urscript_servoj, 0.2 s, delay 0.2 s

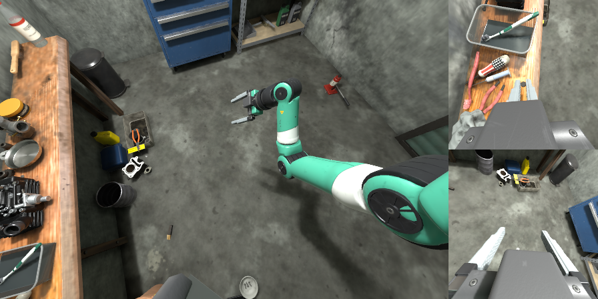R joints 42 19 118 -151 107 116, 386 -393 49, 62 7 -78, 51 -80 33, 80. L joints 36 59 52 -155 95 122, 512 452 69, 43 -20 -88, -45 -89 -1, 11. Torso joints 37. Base. Camera 229 -48 578, 19 -31 -93, -86 -51 0
servoj([0.7320, 0.3336, 2.0618, -2.6310, 1.8628, 2.0220]) # right
rq_move(0) # right
servoj([0.6354, 1.0226, 0.8989, -2.7102, 1.6657, 2.1377]) # left
rq_move(220) # left
set_torso([0.037])
set_base([0.000, 0.000, 0.0000])

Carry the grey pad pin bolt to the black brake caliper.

servoj([0.5055, 1.0217, 1.0590, -2.6690, 1.7763, 2.1829]) # left
rq_move(254) # left
